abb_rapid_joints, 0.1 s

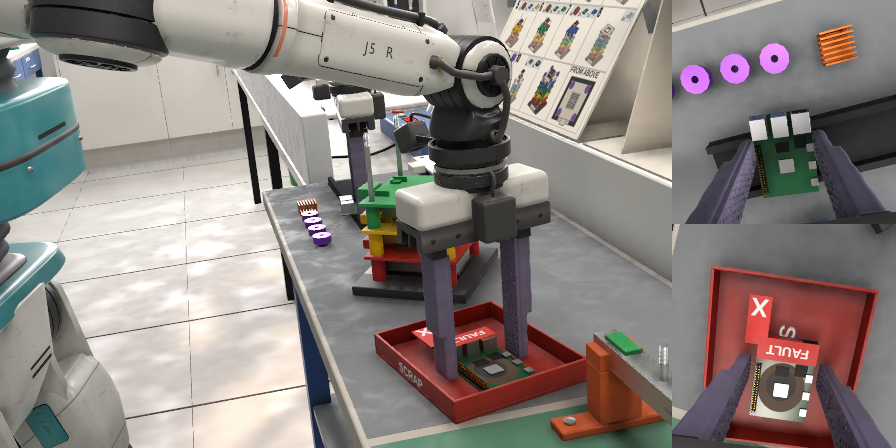R joints 84 25 -106 62 94 -71 102, 577 -199 17, 0 0 -100, 91 42 0, 64. L joints 77 56 -94 97 80 -76 49, 462 303 26, 0 0 -100, -11 99 0, 55. Torso joints 381. Base. Camera 510 -901 379, -7 95 -30, 99 4 -11
T_ROB_R: MoveAbsJ [84.3,25.0,-106.0,61.8,94.1,-71.1,102.1], vmax, fine, tool0;
T_ROB_R: g_MoveTo 63.8;
T_ROB_L: MoveAbsJ [76.5,55.9,-93.8,97.3,80.3,-75.9,49.2], vmax, fine, tool0;
T_ROB_L: g_MoveTo 54.8;
Set_torso [380.5];
Set_base [0.0,0.0,0.0];

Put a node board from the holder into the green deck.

T_ROB_R: MoveAbsJ [84.3,25.0,-106.0,61.7,94.2,-71.2,102.0], vmax, fine, tool0;
T_ROB_R: g_MoveTo 69.8;
T_ROB_L: MoveAbsJ [76.5,55.7,-93.9,97.1,80.2,-76.0,49.3], vmax, fine, tool0;
T_ROB_L: g_MoveTo 45.3;
